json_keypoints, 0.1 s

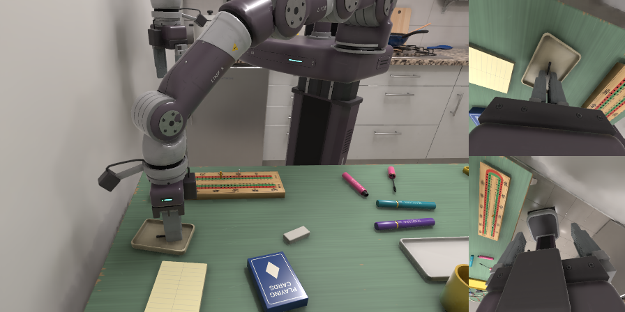R 424 -111 218, 0 0 -100, 0 -100 0, 94. L 612 189 16, -1 1 -100, -52 -86 0, 10. Camera 791 552 386, -59 -66 -47, -75 66 2
{"right": {"points": [424.4, -110.9, 337.5, 424.2, -54.0, 217.5, 424.2, -168.0, 217.6]}, "left": {"points": [613.6, 188.7, 136.1, 604.3, 176.5, 16.1, 619.7, 202.2, 16.1]}}

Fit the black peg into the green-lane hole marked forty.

{"right": {"points": [424.8, -110.7, 337.3, 424.7, -53.8, 217.3, 424.8, -167.8, 217.4]}, "left": {"points": [612.9, 188.8, 134.9, 606.1, 180.9, 15.0, 616.4, 198.0, 14.9]}}
